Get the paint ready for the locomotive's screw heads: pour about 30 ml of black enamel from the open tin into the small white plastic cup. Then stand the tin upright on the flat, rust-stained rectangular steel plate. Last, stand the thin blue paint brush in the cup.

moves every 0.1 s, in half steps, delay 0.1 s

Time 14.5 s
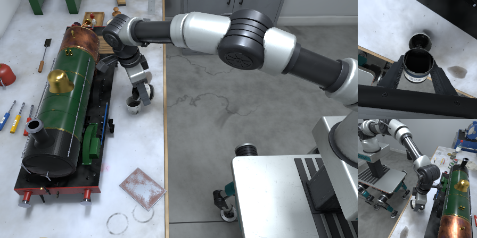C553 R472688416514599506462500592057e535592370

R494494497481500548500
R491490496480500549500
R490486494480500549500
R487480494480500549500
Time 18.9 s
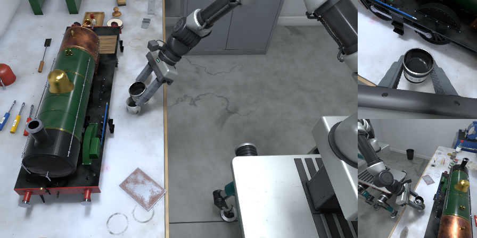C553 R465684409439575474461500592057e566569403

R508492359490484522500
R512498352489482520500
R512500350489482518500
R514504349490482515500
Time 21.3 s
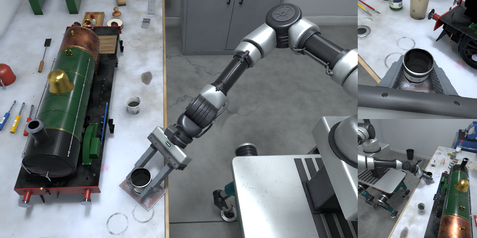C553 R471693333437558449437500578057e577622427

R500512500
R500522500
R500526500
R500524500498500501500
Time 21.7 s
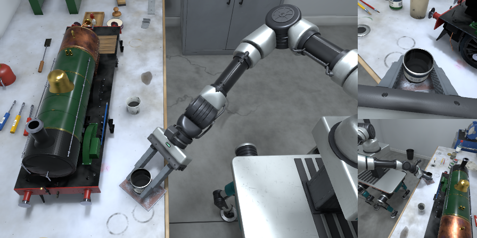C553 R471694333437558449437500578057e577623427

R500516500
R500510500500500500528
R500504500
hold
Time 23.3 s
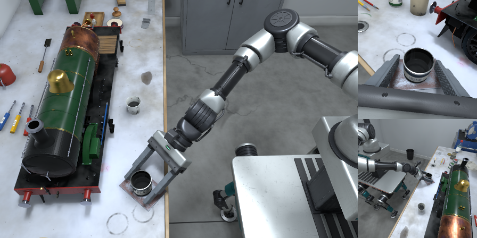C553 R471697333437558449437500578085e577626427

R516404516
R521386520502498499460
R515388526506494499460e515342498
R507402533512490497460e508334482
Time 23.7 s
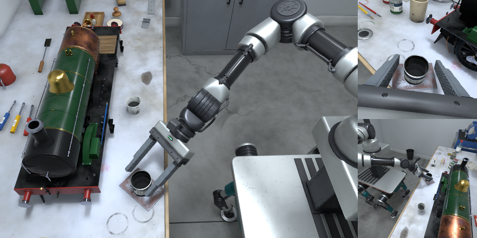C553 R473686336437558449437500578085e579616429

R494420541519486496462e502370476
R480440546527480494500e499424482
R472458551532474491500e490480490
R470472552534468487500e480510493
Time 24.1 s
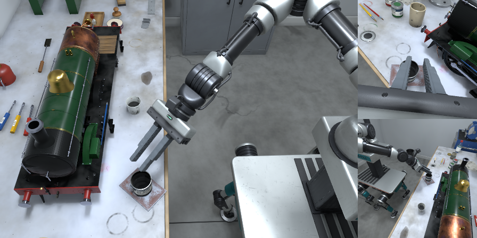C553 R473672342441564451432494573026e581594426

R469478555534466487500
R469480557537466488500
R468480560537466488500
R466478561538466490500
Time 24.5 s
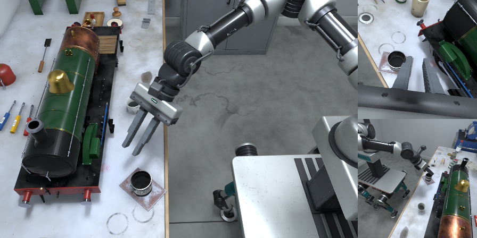C553 R468668351454576455420486559026e576596425

R466478561538466490500
R464478562538468490500
R463478563540468489500
R462480566540468489500
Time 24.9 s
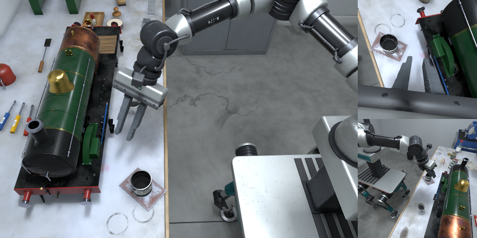C553 R463665360466587464410481540026e568594419

R461484564540468489500
R460492562538468490500
R455502558538470490500
R453514555536470491500
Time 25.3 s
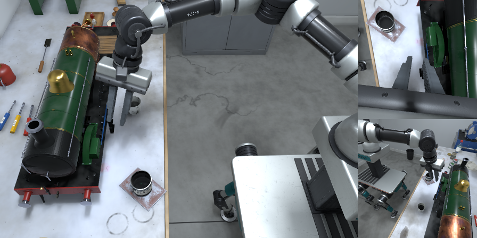C553 R457662371477595478404481519026e558591409

R453522546534472492500
R459526540530476492500
R466522529525482495500
R479516519
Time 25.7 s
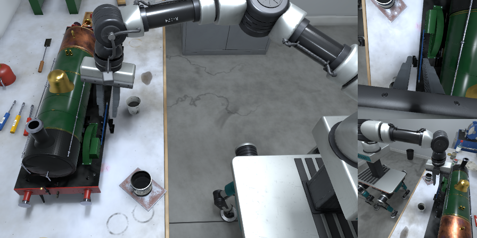C553 R450665378484598493401484501026e548593398

hold
R496504505504498500500
hold
hold
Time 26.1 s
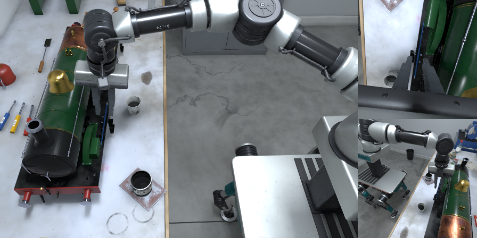C553 R447667381486599499401486495026e544595394

hold
R496512505499502494484
R492524507500502488500
R491536508502502487500
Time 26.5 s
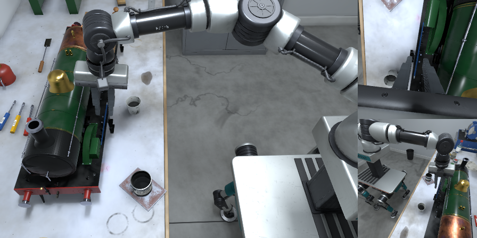C553 R447667381486599499401486495022e544595393

R491538505501500490500
R496536505
R497530502501500497500
R498526501
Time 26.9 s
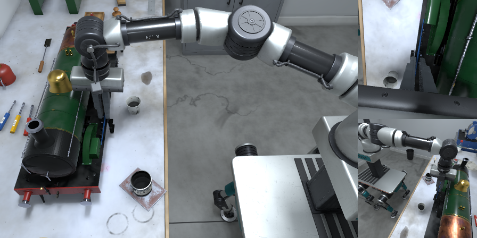C553 R446673382492600499400492496009e539601386

R498520501
hold
hold
hold
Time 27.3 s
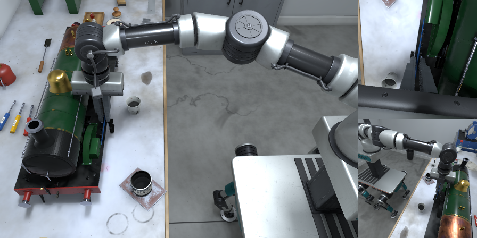C553 R445676382493600500400493496009e538603386

R500506500500500500497
hold
R497506499500500500497
hold
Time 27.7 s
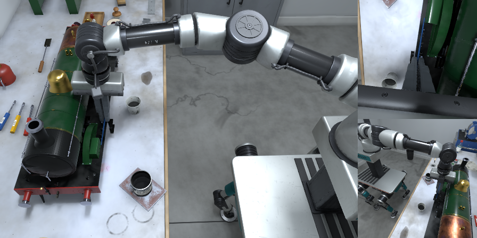C553 R445676382493600500400493496004e538603386

hold
R500506500500500500506
hold
hold
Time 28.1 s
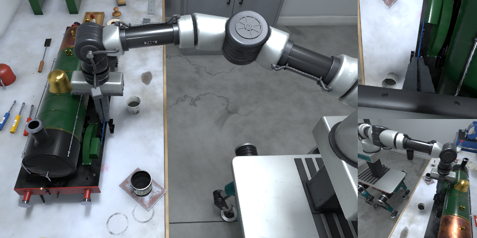C553 R445676382493600500400493495003e538603385

hold
hold
hold
R502484499
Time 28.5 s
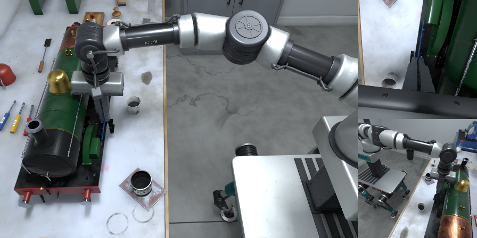C553 R445676382493600500400493495004e538603386

R507462500497502499500
R525440499490510499500
R546430499483518498500
R558440501475528501500
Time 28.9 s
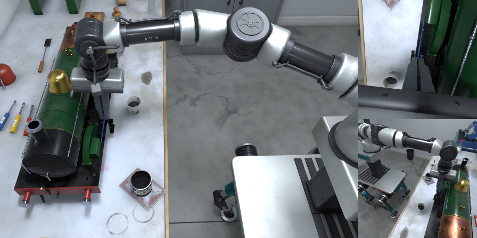C553 R446672382493600499400493497004e539600387

R560454504469534502500
R545472511465536507500
R525484520464538509500
R508492526464538514500
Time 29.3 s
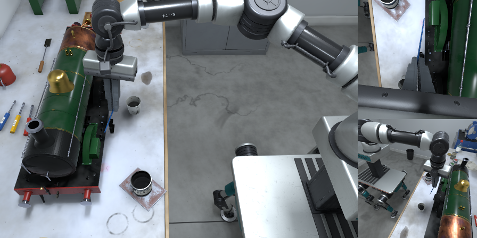C553 R455664383490598486401492514004e549594401

R499496531465538516500
R494496534465538516500
R492496535465538516500
R490498536466538517500
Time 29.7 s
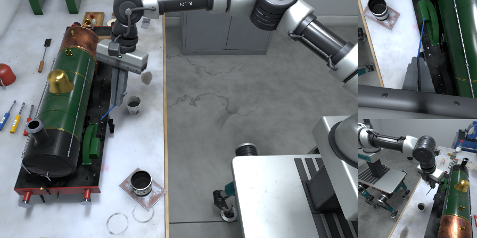C553 R456663387478593471407490536004e559596412

R490498536466538517500
R490498538466538517500
R489496537466538517500
R490496538466538517500
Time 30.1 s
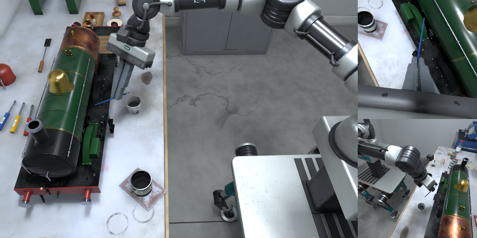C553 R454662393463584461418490556004e569602421

R490496538466538517500
R493502539467538519500
R495512540467538519500
R501530541471538521500
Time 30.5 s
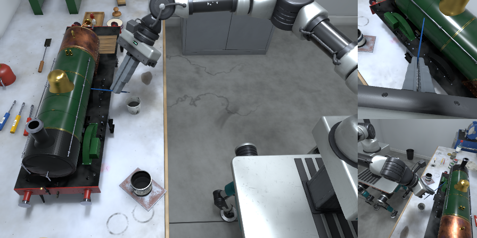C553 R453662399447572456432495573004e578608428

R505542541474536522500
R509546536480530521500
R510542529485524518500
R508530518491516512500
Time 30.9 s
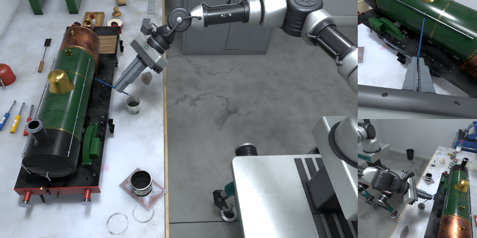C553 R453667405431559458448500585004e590618433

hold
hold
hold
hold
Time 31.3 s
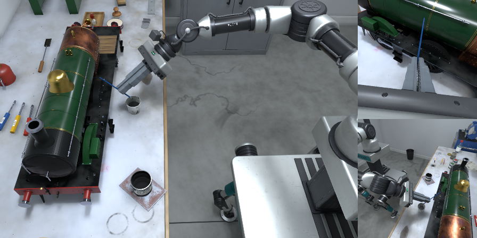C553 R454671407425553461454500589004e595622434

hold
R502520503
R506540506501500502500
R508556507
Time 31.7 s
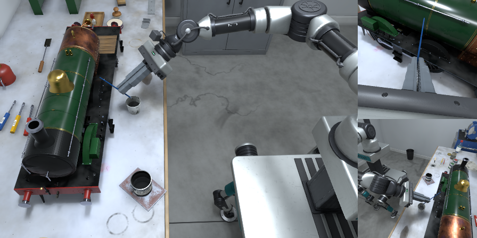C553 R454672407425553461454500589004e595623434

R511558507
R510554506
R509548504
R507540505
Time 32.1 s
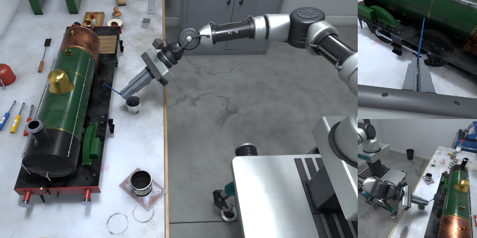C553 R456680408424553461454500589004e596629434

R505530504
R504520502
R501510502500500500521
hold
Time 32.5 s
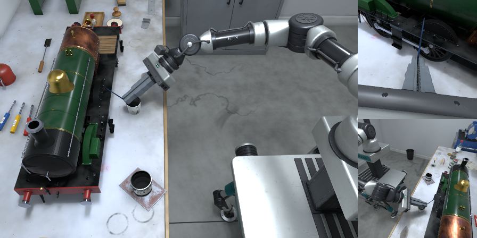C553 R457685409425553461454500589004e597632433

hold
hold
hold
hold
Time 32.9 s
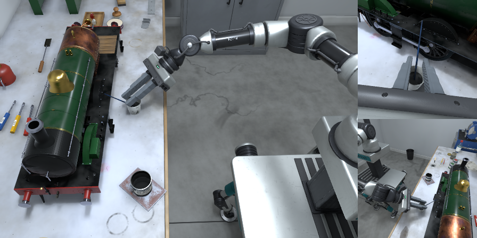C553 R457686409425553461454500589025e597633433

R514478508
R530456515500500500540
R546426524500500500540
R558410529500500500540
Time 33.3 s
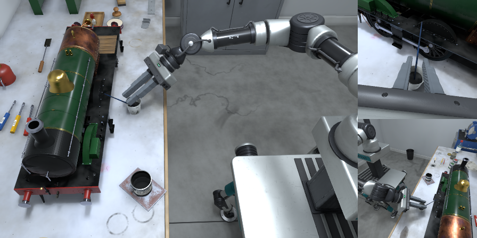C553 R458684410424553461454500589026e599631434

R563400533500498500527
R563400533
R556410530
R548426523
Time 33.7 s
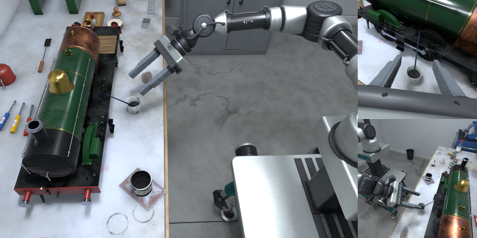C553 R467669415424553461454499589075e609623437

R532450516500500500500
hold
hold
hold
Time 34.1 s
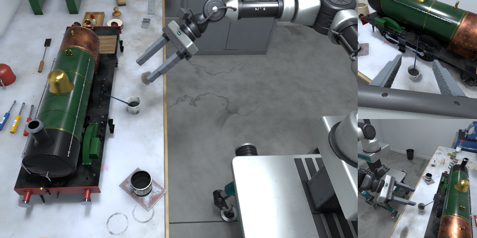C553 R474660418424553461454499589075e615618438

hold
hold
hold
hold
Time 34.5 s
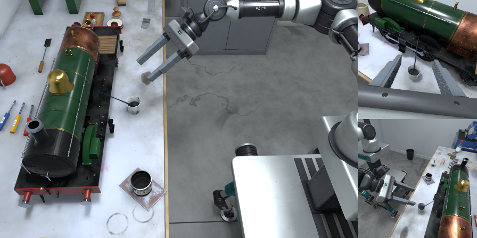C553 R474659418425553461454499589075e615618438

hold
hold
hold
hold
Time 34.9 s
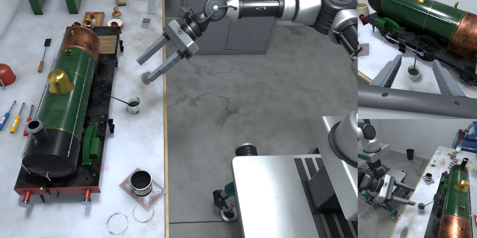C553 R474659418425553461454500589075e615618438

hold
hold
hold
hold
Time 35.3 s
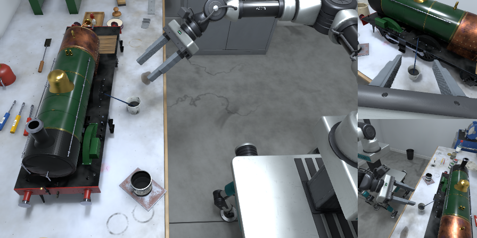C553 R474659418425553461454500589075e615618438

hold
hold
hold
hold
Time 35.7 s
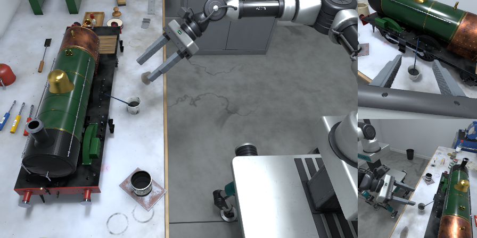C553 R474659418425553461454500589075e615618438

done
